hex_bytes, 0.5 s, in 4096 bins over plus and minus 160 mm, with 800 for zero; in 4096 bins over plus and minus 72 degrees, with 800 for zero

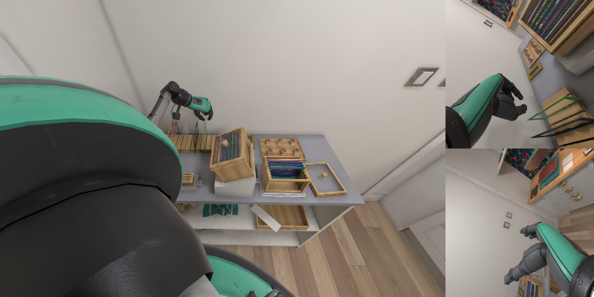R 566 114 -57, -24 -3 97, 92 32 24, 96, tips 15 -12 123, 21 106 124, 4 106 125, -13 107 122, -28 104 102. L -82 482 662, 9 93 36, -99 11 -3, 3, tips 15 -34 124, 16 -60 125, 6 -44 74, -10 -40 66, -22 -39 59. Base. Head 45 46. Camera 670, 0 72 69, 100 0 0

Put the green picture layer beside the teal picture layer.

8008008008008008000008008008008008008008008008008008008008008008007E485C7FD80C7CB820F66800800800800800800800800800800800800800800800800800800800800
